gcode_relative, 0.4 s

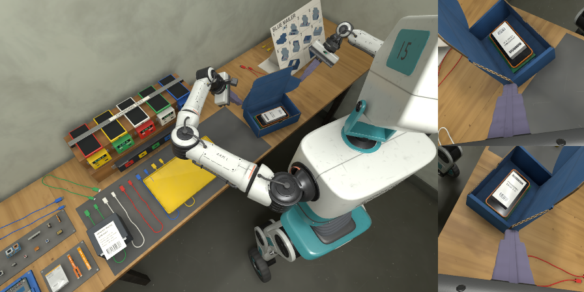R 544 -242 170, 1 57 -82, 86 42 30, 0. L 548 94 169, -1 -57 -82, -85 44 -30, 0. Base. Camera -110 499 1049, 47 -22 -85, -43 -90 -1

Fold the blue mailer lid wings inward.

T1 G91 G1 X-26.2 Y29.4 Z-8.1 A-1.6 B11.7 C-17.4 S0.0
T2 G91 G1 X-27.8 Y-29.4 Z-8.5 A2.1 B11.5 C17.4 S0.4
